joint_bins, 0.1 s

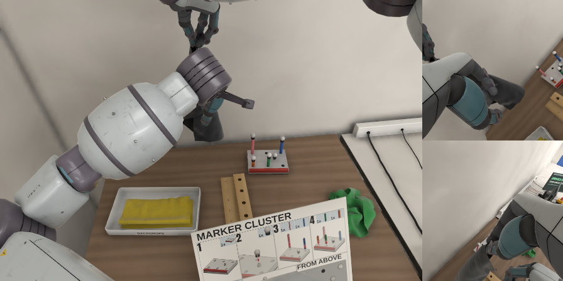R joints 134 -2 -107 65 87 -107 143, 802 110 603, 30 4 -95, 17 -99 1, 0, tips 19 47 154, 26 62 154, 6 58 154. L joints 86 47 -60 124 45 -86 36, 676 122 446, 26 18 -95, -88 44 -16, 32, tips 22 -32 153, 30 -84 154, 6 -84 154. Torso joints 530. Base. Camera 28 240 931, 73 -14 -66, -24 -97 -6

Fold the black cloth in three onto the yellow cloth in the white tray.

128 128 128 128 128 128 128 0 128 128 128 128 128 128 128 128 128 131 123 123 129 120 123 123 69 128 128 128 128 128 128 128 128 128 128 128 128 128
